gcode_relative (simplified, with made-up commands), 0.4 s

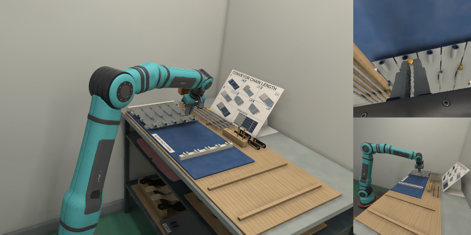R 543 599 120, -16 37 -91, -92 -39 0, 7. Camera 266 -774 705, 14 90 -40, 99 -13 7

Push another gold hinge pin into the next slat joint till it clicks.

G91 G1 X-56.3 Y18.1 Z-42.9 A14.8 B6.1 C0.9 S0.0
